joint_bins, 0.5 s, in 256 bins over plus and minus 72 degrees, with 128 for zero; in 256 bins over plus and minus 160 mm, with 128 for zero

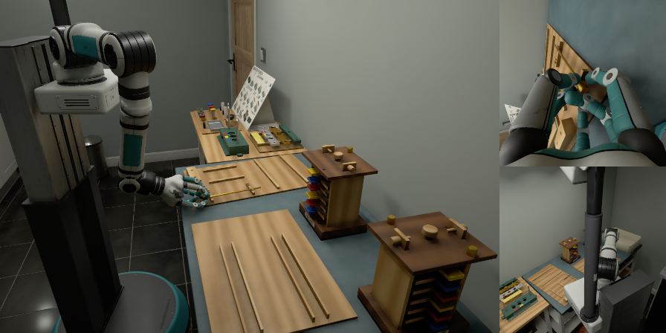R joints 44 82 122 123 75 14, 433 -79 25, 83 32 -45, -55 42 -72, 21, tips 0 -19 147, 19 -6 146, -10 -13 117, -12 16 147, -17 -5 146. Torso joints 927. Base. Camera 620 -1114 647, -2 90 -44, 100 2 -1

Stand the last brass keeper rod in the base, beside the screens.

128 128 128 128 128 128 21 128 130 128 121 130 128 128 128 128 133 122 128 129 128 128 128 128 128 128
